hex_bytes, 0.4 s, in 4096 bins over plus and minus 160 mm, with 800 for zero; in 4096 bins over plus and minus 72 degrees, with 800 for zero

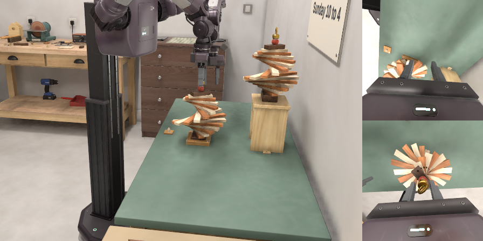R 89 367 1468, -1 100 0, -10 0 -100, 36. L 145 415 1648, 3 99 -17, 98 0 19, 44. Base. Camera 627, 1 34 94, 100 -2 0

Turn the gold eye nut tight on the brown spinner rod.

804802805800802286AB1800800800800800800987800800800
